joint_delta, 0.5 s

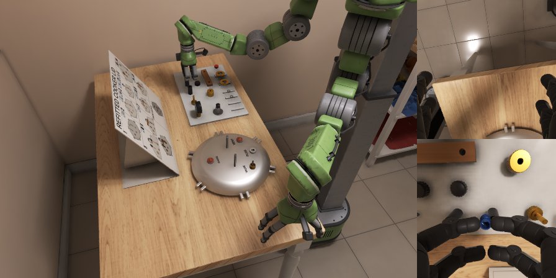R joints 14 8 38 65 124 142 14, 536 -311 863, 1 -1 -100, -11 99 -1, 10, tips 18 -13 131, 18 12 131, -18 9 130, -18 -9 130. L joints 52 -8 83 34 125 141 -112, 356 552 938, 0 -1 -100, 100 -8 0, 126, tips 18 74 147, 18 -74 147, -18 -74 147, -18 74 147. Torso joints 714. Base. Camera 613 937 1730, -8 -69 -72, -99 15 -3

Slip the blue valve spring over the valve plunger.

R324370618568377652551496t500502499i500498499m500501501r500499500 B500500500
